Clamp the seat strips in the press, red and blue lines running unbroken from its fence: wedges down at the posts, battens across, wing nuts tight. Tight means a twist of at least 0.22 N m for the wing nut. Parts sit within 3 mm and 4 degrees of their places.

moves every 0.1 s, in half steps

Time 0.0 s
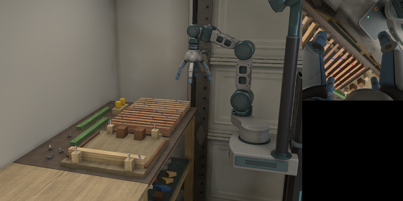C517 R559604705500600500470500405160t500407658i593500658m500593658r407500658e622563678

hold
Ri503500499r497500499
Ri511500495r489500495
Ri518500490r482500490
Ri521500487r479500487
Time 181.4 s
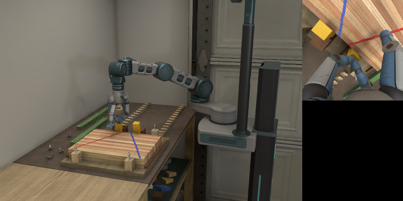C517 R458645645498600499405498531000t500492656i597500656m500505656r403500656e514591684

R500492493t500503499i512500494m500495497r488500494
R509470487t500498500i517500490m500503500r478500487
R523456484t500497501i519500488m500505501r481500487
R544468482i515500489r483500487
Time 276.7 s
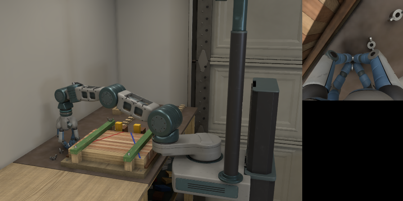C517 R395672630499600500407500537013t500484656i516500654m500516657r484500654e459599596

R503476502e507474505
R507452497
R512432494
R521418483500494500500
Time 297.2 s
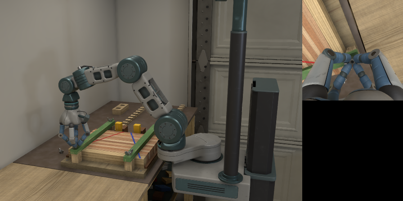C517 R416649579500600500400500491014t500482654i516500653m500515653r484500653e483564559

Ri488500493
hold
Rr513500493
Rt500505498i491500495m500493497r510500495
Rt500502499i497500498m500498499r503500498
Rt500499500i501500500m500501500r499500500
Rt500497500i503500500m500503500r497500500
R500502500t500495500i505500500m500505500r495500500
Rt500481502i520500502m500521502r480500502
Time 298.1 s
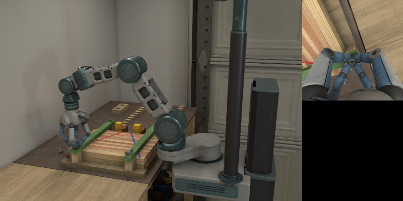C517 R417649579500600500400500491020t500479654i519500653m500518653r481500653e483564559

Rt500482502i520500503m500521503r479500503
Rt500486502i516500503m500518503r483500503
Rt500495501i508500502m500509502r492500502
Rt500498501i504500501
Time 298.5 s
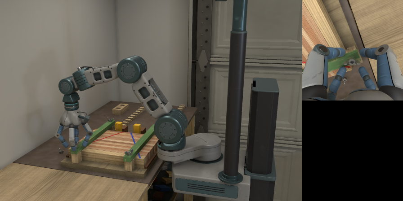C517 R417649579500600500400500491058t500461656i538500657m500538656r461500657e483564559

R501498503t500499501m500502501
R500490517
R497482532r499500500
R480486532500496500500
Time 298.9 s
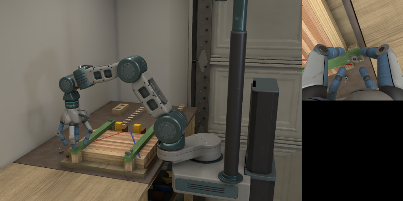C517 R416647582500600500400500491061t500460657i540500657m500540657r460500657e483564560

R462494527500490500500
R464500531500488500500
R479500544499488502500i499500500
R507500546499488502500
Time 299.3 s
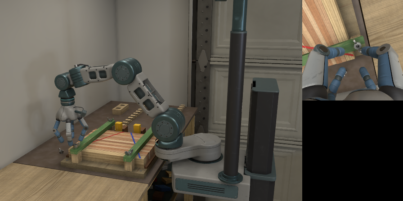C517 R410646588501600500401501484061t500460657i543500657m500540657r460500657e477567566

R525500537500488500500i496500500
R540500516500490500500i494500499
R548502497500488500500i494500499
R537500472500486500500i498500500
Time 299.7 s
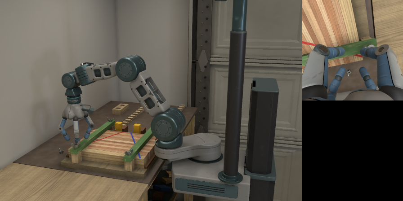C517 R417646594500600499403500476061t500460657i538500657m500540657r459500657e482564567

R518502454501486498500i502500501
R493502451501488498500i505500501
R472502456500488500500i507500502
R457502475500488500500i508500502
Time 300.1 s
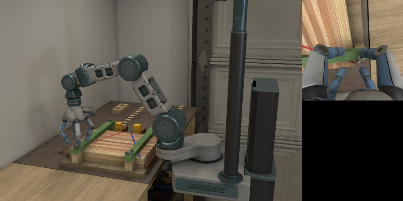C517 R417647585500600500406500467061t500460657i536500656m500540657r459500657e483563563

R447500495500488500500i508500502
R454500521500488500500i505500501
R469502537500488500500e471524524
R494500544499490502500i498500499e491512520
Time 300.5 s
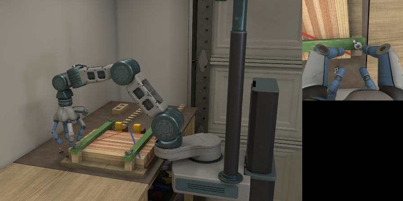C517 R408647587501600500409501458061t500460657i547500659m500540657r459500657e475568566

R515500542499490502500i495500499e509496518
R535500527502488501500i493500498e524482504
R554502513501488498500i492500498e534478490
R547500484500486500500i496500499
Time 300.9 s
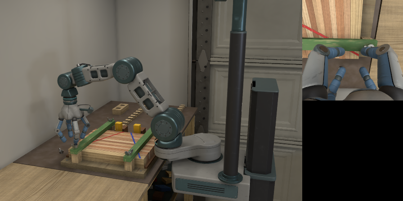C517 R412647593500600500412500452061t500460657i541500657m500540657r459500657e479566567

R529502462500486500500
R505502450501486498500
R484500450501486498500i505500502
R463502462501488498500i507500502
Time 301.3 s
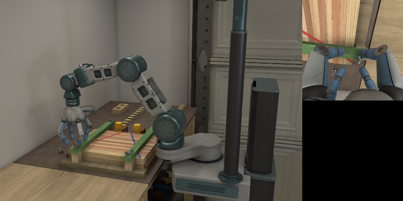C517 R416647586500600500417500444061t500460657i535500656m500540657r459500657e482564562

R450502480500488500500i508500502
R449500506500488500500i505500501
R461500529499488502500
R482500543499490502500i498500500
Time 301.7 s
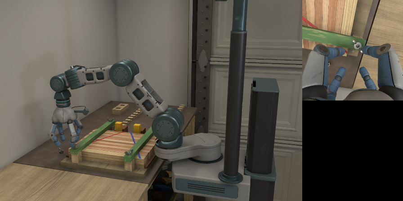C517 R407647583501600500423501437061t500460657i545500658m500540657r459500657e474569565

R502500546499490502500i496500500
R525502534500488500500i493500499
R547502523501488498500i493500499
R548500497500488500500
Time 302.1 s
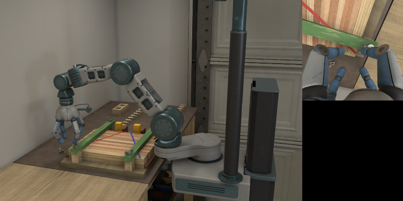C517 R409647591500600500429500430061t500460657i539500657m500540657r459500657e476567568

R539500471500488500500
R519502455500486500500i503500501
R498502447501486498500i506500501
R473502455501488498500i507500501
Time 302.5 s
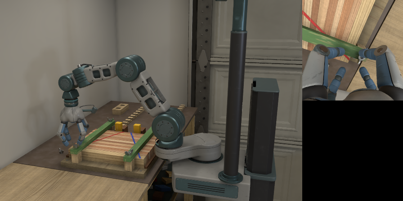C517 R414647585500600500434500425061t500460657i535500656m500540657r459500657e481564563

R457500468500488500500i508500501
R451500493500488500500i505500501
R456500518500488500500
R472502537499490502500i498500500
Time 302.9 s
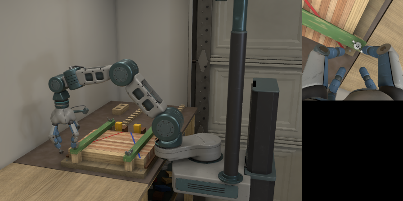C517 R405647581501600500442501418061t500460657i547500658m500540657r459500657e473569564

R491502545499490502500i495500499
R516500540500488500500i493500499
R540500537500488500500i493500499
R548500511500488500500
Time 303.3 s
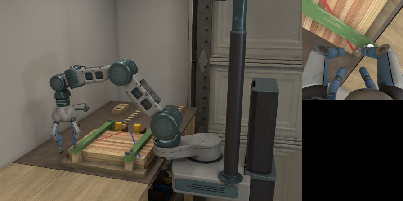C517 R407647589501600500449500414061t500460657i539500657m500540657r459500657e474568568

R546502483500488500500e537480472
R529502459500486500500i503500501e528486463
R517500448500488500500t500505500i499500501m500496500r504500500e518490467
R520502458501492498500e519486472
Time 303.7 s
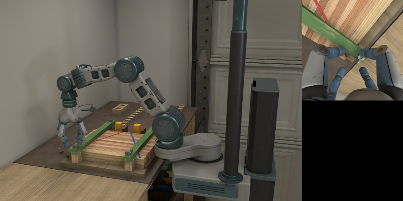C517 R413647583500600499457499410060t500461657i535500657m500539657r460500657e480564563

R527502472t500505500m500496500r504500500
R520500485t500501500i499500500
R508498496t500506498i490500497m500491497r509500497
Rt500511496i482500494m500483494r517500494
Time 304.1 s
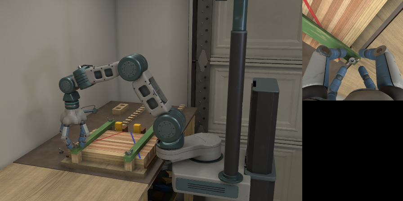C517 R417648579501600500458500409050t500466657i533500657m500535657r465500657e483562560

R500500500t500501500i499500500m500499500r501500500
Rt500503499i497500499m500496499r504500499
Rt500505498i491500496m500492497r509500497
Rt500512495i482500492m500483493r518500493
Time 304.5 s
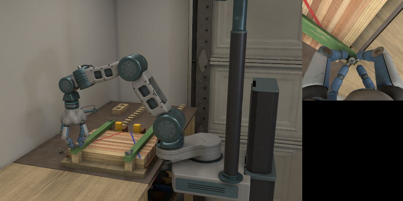C517 R417648579501600500458500409038t500471655i526500655m500528655r472500655e483562560

Rt500510497i484500493m500485494
Rt500507498i487500494m500490496r512500495
Rt500504500i492500498m500494499r507500498
Rt500504500i494500499r505500499
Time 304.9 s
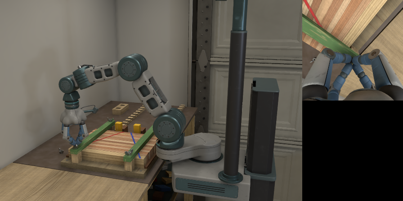C517 R417648579501600500458500409009t500483651i512500649m500512649r487500649e483562560

hold
Rm500497499
hold
Rm500496498
hold
Rt500494505i514500507m500509507r486500507
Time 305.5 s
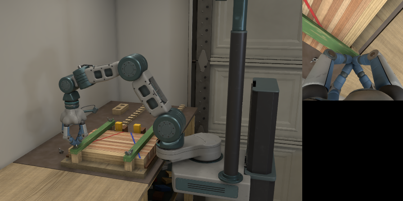C517 R417647579501600500458500409007t500486652i511500650m500511650r488500650e483562560

hold
Rt500495505i513500507m500507507
Rt500501502m500501503r494500503
Rt500502499i496500499m500497499r504500499
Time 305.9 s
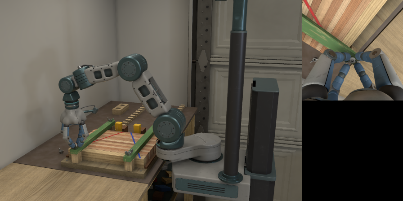C517 R417648579501600500458500409020t500480657i524500657m500519657r475500657e483562560

Rt500509495i485500493m500487493r515500494
Rt500501500i496500500m500499500r504500500
Ri499500502m500502502r501500502
Rt500496502i504500502m500503502r496500502
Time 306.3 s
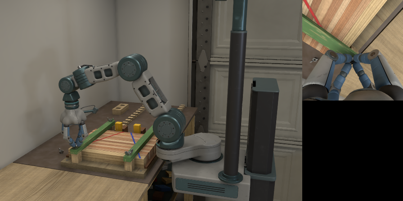C517 R417648579501600500458500409012t500484656i517500656m500515656r482500656e483562560

Rt500505498i492500496m500491496r508500497
Rt500512494i482500490m500482490r518500491
Rt500499501i500500501m500503501r501500501
Rt500498501i498500500m500499500r500500501
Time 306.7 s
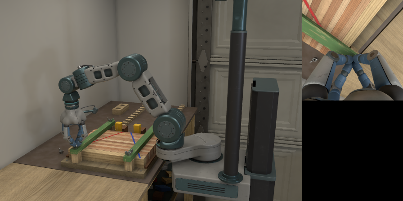C517 R417648579501600500458500409003t500489654i515500655m500511654r488500654e483562560

Rt500502499i491500496m500492496r506500497
Rt500505497i489500494m500489494
Rt500506498i490500495m500490495r507500496
Rt500502500i493500497m500493497r504500498
Rt500501500r503500499
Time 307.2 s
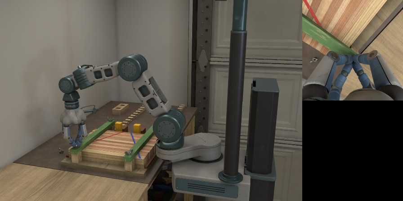C517 R417648579501600500458500409003t500489655i514500656m500511655r488500654e483562560

Ri494500497m500494497
Rt500499500i495500498m500495498r501500500
R501500503500506500500t500498501i498500499m500498499r499500500
R501500503500536500500t500497501i499500500m500499500r497500501
R501502503500566500500i501500500m500501500r497500501
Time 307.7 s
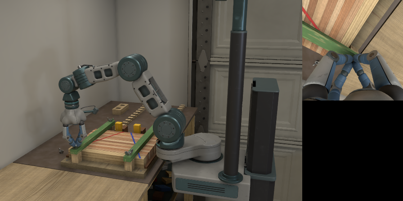C517 R417647579501600500444500417006t500487655i515500656m500512656r487500654e483562560

R501502503500582500500t500497501r496500501
R502502501500588500500
R502502501500588500500t500502500i496500498m500496499r501500500
R500502500500586500500t500498502i501500502m500505502r497500503
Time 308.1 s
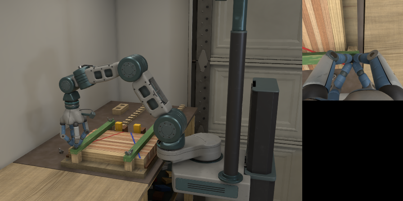C517 R417648579500600500406500466007t500486656i516500656m500512655r484500655e483563559

R500500500500586500500i502500502m500506503
R502502501500572500500t500497501m500508503r497500503
R500502500500538500500m500503501
hold
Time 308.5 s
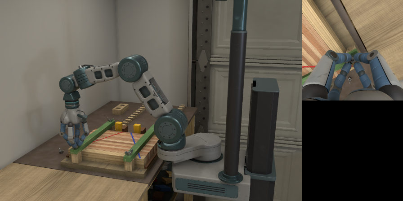C517 R417647579500600500400500505016t500483657i518500658m500518658r482500658e484563559

hold
R500500500
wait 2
Ri499500500
hold
R500500500500502500500r501500500
R500502500500526500500
R500502500500560500500i499500499
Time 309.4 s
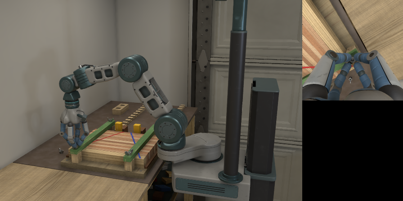C517 R417647579500600500401500511016t500483657i518500658m500518658r482500658e484563559

R500502500500582500500
R500502500500588500500r501500499
R500500500500588500500
R500500500500588500500
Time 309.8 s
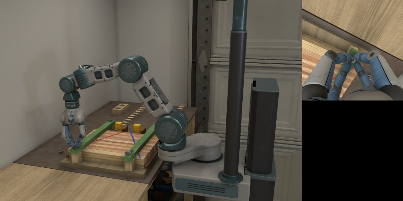C517 R417647579500600500424500565016t500483657i518500658m500518658r481500658e484564558

R500500500500588500500i498500499r502500499
R500500500500588500500
R500500500500572500500r503500499
R500500500500490500500i497500499
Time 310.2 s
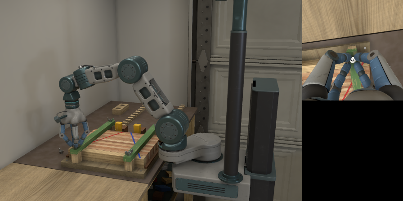C517 R417647579500600500471500596016t500483657i519500658m500518658r481500658e483564558

Rr504500498
hold
Rr503500498
hold
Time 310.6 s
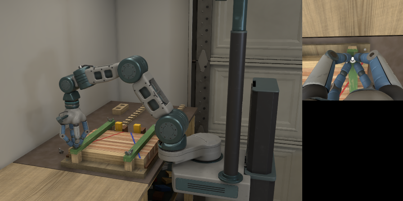C517 R417647579500600500457500590016t500483657i518500658m500518658r482500657e483564558

R500500500500500500500t500495500i503500499m500504500r498500499
R500500500500494500500t500484500i516500499m500516500r485500499
R500496500500486500500i519500499r482500499
R499478502500488500500t500489500i515500500
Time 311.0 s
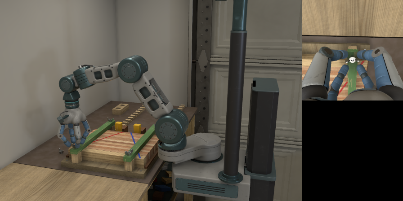C517 R417647579500600500451500587043t500469657i531500657m500531658r469500656e484564558

R498458503500494500500i506500501r494500501
R487458518500482500500i500500501
R473472535500464500500t500496500i503500501m500504500r497500501
R459492552500446500500t500496500i503500500
